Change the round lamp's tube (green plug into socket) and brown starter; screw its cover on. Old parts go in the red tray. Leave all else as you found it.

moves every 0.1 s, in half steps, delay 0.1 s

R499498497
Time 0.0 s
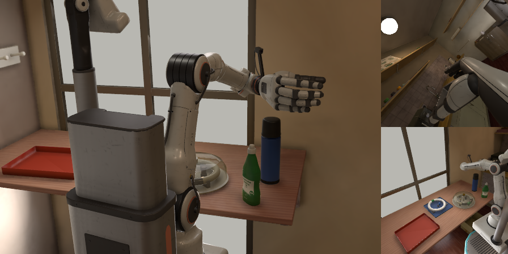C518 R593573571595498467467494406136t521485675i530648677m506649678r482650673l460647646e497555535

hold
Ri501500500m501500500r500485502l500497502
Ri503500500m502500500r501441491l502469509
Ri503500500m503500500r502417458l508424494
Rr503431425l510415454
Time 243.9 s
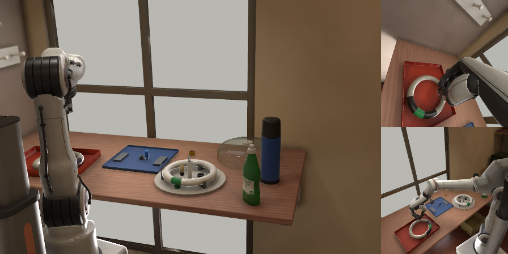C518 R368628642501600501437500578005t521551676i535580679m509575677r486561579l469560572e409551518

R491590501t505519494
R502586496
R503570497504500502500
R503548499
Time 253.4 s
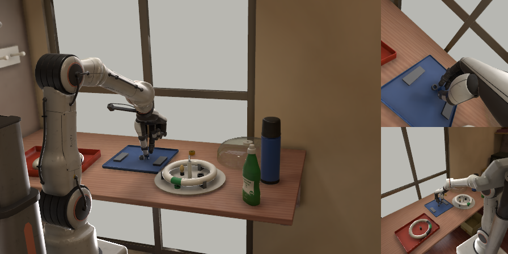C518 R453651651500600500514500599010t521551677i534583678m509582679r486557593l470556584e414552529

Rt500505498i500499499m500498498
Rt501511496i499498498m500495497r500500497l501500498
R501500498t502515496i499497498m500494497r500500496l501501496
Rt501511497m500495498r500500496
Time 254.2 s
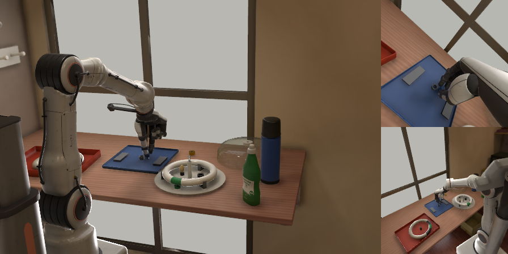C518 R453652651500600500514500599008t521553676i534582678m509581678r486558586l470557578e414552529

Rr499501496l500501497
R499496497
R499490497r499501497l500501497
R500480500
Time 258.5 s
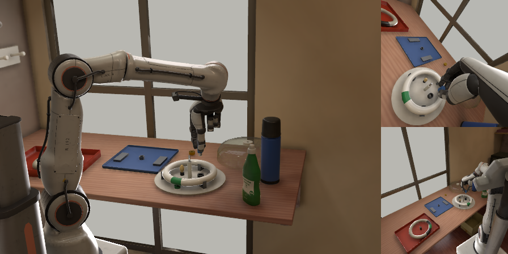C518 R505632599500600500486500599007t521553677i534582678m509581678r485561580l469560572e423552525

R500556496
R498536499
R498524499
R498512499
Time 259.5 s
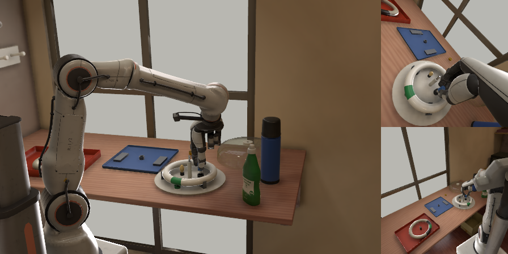C518 R505645599500600500486500599007t521553677i534582678m509581678r485561580l469560572e425553525

R498508499
R498510499
R498510499
R498510499
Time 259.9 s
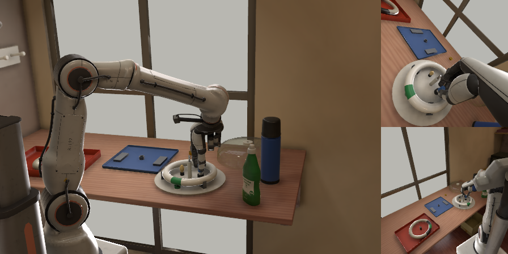C518 R505647599500600500486500599007t521553677i534582678m509581678r485561580l469560572e425553526

R499510497
R498498499
hold
hold
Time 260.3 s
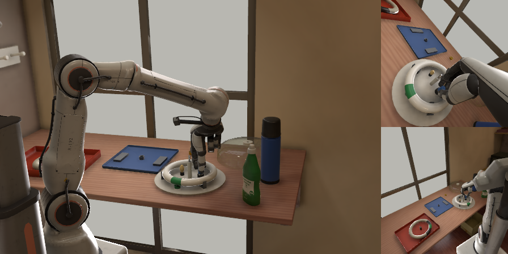C518 R505648599500600500486500599007t521553677i534582678m509581678r485561580l469560572e425553526

hold
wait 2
R499500497500534500500
R498502499500566500500t501518494i498491497m499491496
R496502498499570497500
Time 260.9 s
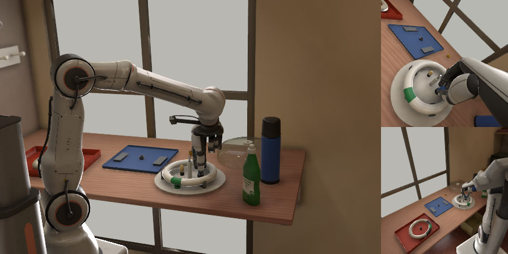C518 R505648599499600500510500600007t521553677i534581678m509581678r485561580l469560572e419552523

R496502498499562497500m499491496
R496502498499558497500t502518494
R498502499499550497500
R499504497499544497500
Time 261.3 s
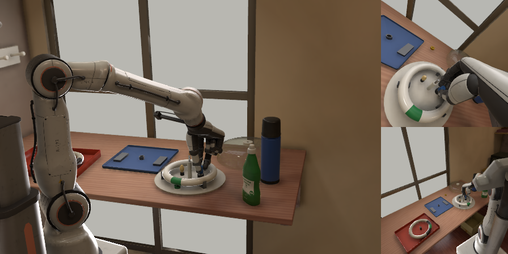C518 R504648599499600500550500586007t521553677i533581678m508581678r485561580l469560572e408551518

R499504497499540497500
R499504497497540497500
R499504497497540497500
R499504497498538499500
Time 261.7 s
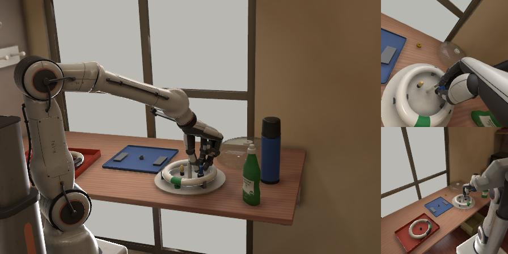C518 R504648599500600501574499567007t521553676i533582678m509581678r485561580l469560572e404551515

R501504498498538499500
R501504498496538498500
R501504498497532497500
R502504496498518499500
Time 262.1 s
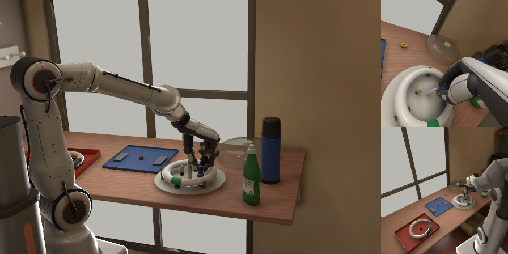C518 R504648600501600501589499545006t521553677i533582678m508581678r485561580l469560572e404551513

R502504496
R502504496498500499500
hold
hold
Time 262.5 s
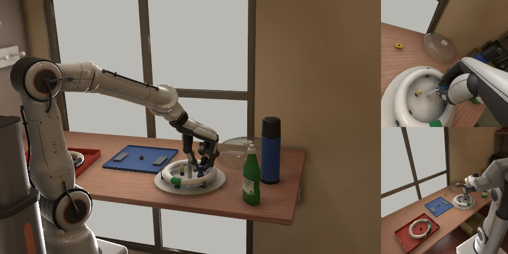C518 R504648600501600501590499543006t522553677i533582678m508581678r485561580l469560572e404551513

R500500500500500500500
hold
R501500498
hold
R500500500
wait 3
R501502498t500514495i499492497m500494497
R501504498500498500500t500505498i500497499m500497499
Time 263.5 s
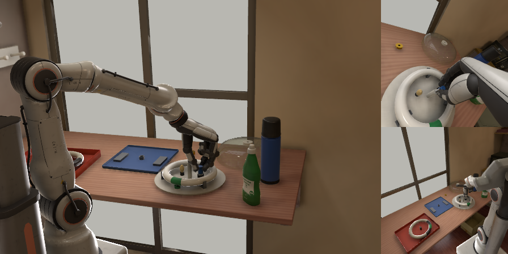C518 R504648600501600501590499543007t521553677i534581678m508581678r485561580l469560572e404551513

R501506498t500499500i500501500m500501500r501500500l499500500
R500506500497496501500t500499500i499502500
R497506501497484501500t500499500i499503500m500502500
R498506499499470502500t500498500i500503500m500503500
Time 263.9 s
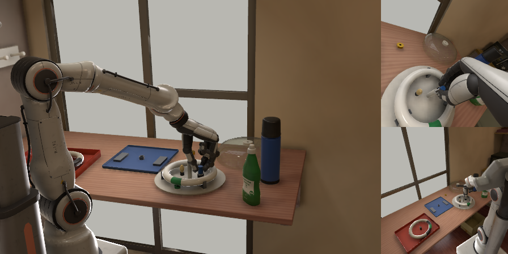C518 R504648600501600499588499548011t521551677i533583678m508582677r486561580l467560572e404551514

R498504499501462503500t500498500i500503500m500504500r499500500l501500500
R500500500502460501500i500502500m500503500
R500498500502460501500m500503500
R500498500502460501500i500499500m500501500
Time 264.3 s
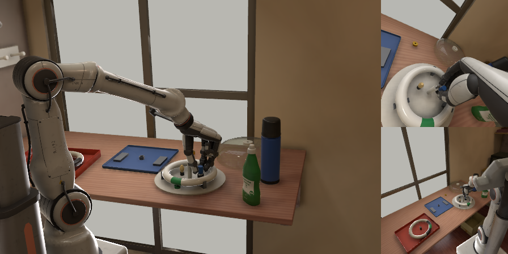C518 R504649600501600499570500572016t521549677i533586678m508586677r486561580l468560572e405551515

R500500500502460501500t500499500m500499500r500498505l501498505
R501498498502460501500l501499505
R501498498501458503500t500499500r500497509l501498505
R501498498501450503500r500500506l502497505
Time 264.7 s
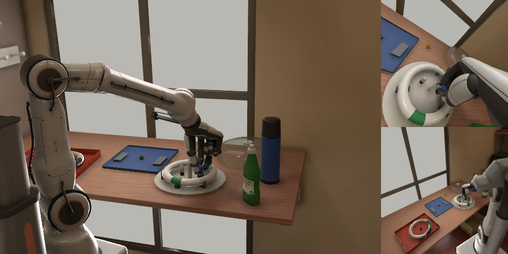C518 R504649600501600499545500589016t521548677i533585678m508585677r486559586l469558577e409551518

R500498500503444503500r500501505l502497505
R501498498501440503500r500500503
R503500499501430503500r500498504l500500503
R503500499501432503500r500499502
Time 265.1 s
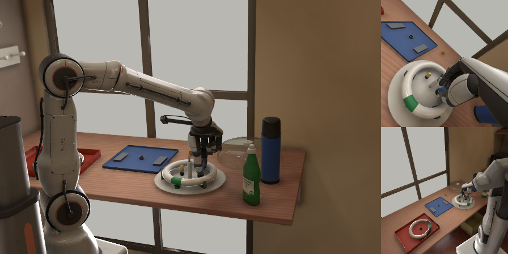C518 R504648600501600500500500600016t521548677i533585678m508585677r486558592l470555583e420552524

R501500498501458503500r500499502
hold
R499500497l501500501
hold
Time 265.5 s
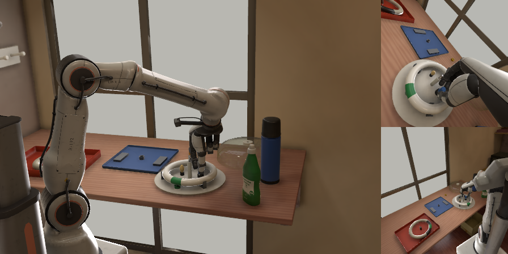C518 R504649600501600501481499598016t521547677i533585678m508585677r486557594l470555584e426553526

hold
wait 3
Rt500504500i500497500m501497500
Rt500505500i500496500m501496500
R499500497500502500500t500502500i500496500
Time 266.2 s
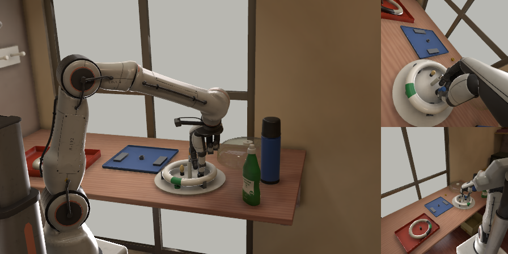C518 R504649599500600501482500598012t521549677i533583678m509583678r486557594l470555585e426553526

Rt500500499i500496500m500501500
Ri500496500
R500500500498506499500i500495500
R498500499498536499500t500504499i500499499m500499499
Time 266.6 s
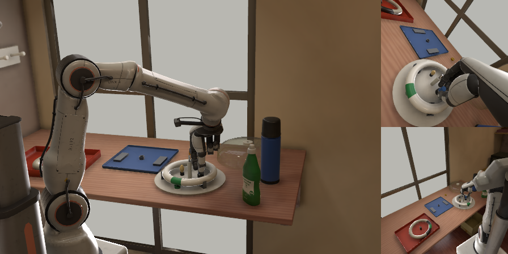C518 R505649599500600500484500599011t521549676i534579678m509584678r486557594l470555585e426553526

R496500498500564500500t501510498i499497499m499496499r500501496l500501497
R496498498501570498500t502513497i499496498m499494498r500500496l501500496
R498498499501564498500t502512497i499494498m499493498r500500496l501501496
R498500499499558497500t502513496i498493497m500493497r500500496l501501496
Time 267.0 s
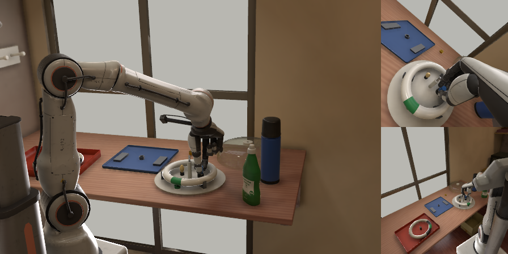C518 R504649599499600500531500595007t521552676i534579678m508583677r486557590l470556581e413551520

R498500499499552497500t502515495i498492497m500492497r500500496
R498500499499544497500t502517494m500491496r500501496l501501497
R498500499499540497500r500501496l500501497
R498500499499540497500i498491497r500501496l500501497
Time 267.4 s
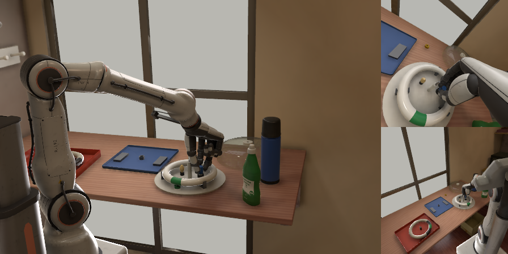C518 R504649600499600501562500578006t521553676i534579678m509583677r486558585l470557577e406551516

R498500499498540499500t502516495r500501496l500501497
R499500497498538499500
R501502498498538499500r499501497l500501498
R501502498498538499500
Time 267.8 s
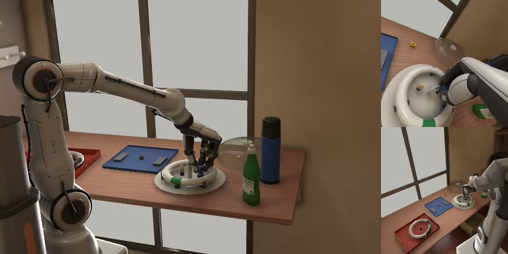C518 R504649600499600501582500557006t522553676i534579678m509583677r486559581l469559573e404551514

R501500498498534499500r499502498l500501499
R501500498498520499500
hold
R502500496498500499500
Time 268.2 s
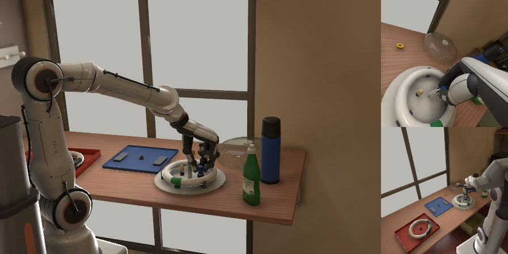C518 R504649600500600501590500543007t522553676i534578678m509583677r485560580l469560572e405551514

hold
hold
R501500498500500500500
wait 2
Rt500516494r500501500
R500500500
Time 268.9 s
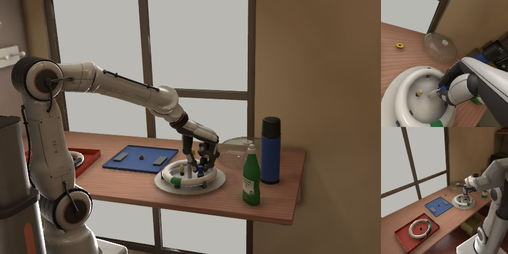C518 R504649600500600501590499543006t522553676i534578678m509582677r486560579l469560572e404551514

hold
hold
hold
R502500496t501514496i498494498m499492497
R502500496498498499500t500506498i499497499m500497499
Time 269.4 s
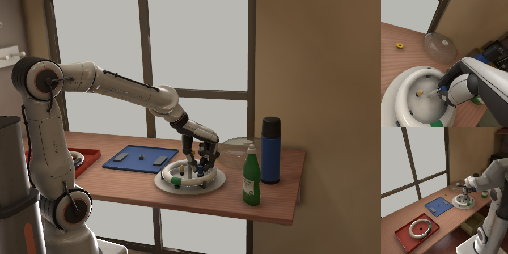C518 R504649600500600501590499543007t521552676i534578678m509582677r486561580l469560572e405551514

R502500496t500499500i500501500m500501500
R502500496500496500500
R502500496499484502500t500499500i500502500m500502500r501500500l499500500
R500500496499470502500t500499500i500502500m500502500
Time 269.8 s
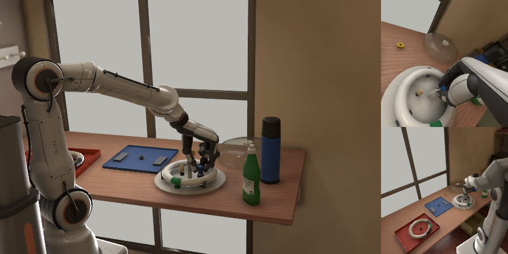C518 R504649600500600500589499546010t522550676i534580678m509584677r486561580l469560572e404551514

R501500498502462501500m500502500
R501500498502462501500r499500500l501500500
R501500498502460501500m500499500
R501498498502460501500
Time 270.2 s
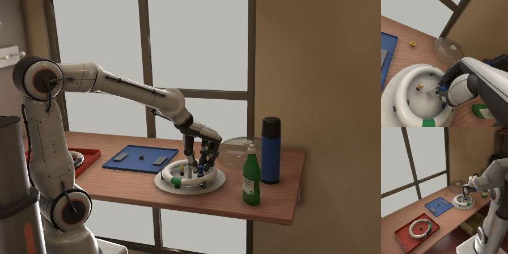C518 R504649600500600500573500568013t521550676i534582678m509586678r486561580l468560572e405551515

R501498498502460501500
R500498500502460501500i499499499
R500498500502456501500
R500498500502448501500
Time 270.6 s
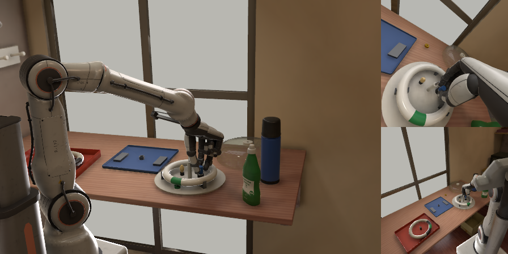C518 R504649599501600500549500587012t521550676i533582678m509584677r486561580l468560572e409551518

R500498500501442503500i500498500
R503498499501436503500
R503498499503426503500i500499500
R502498501503432503500
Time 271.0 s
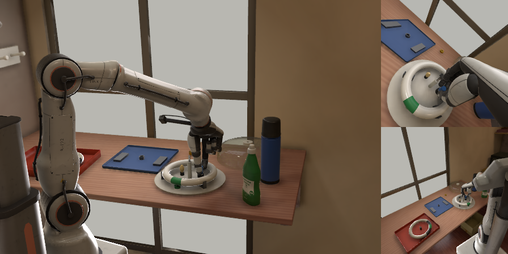C518 R504649599501600500506500600012t521549676i533581678m509584678r486561580l468560572e421552524

R502498501501462503500
hold
Rt499501499
hold
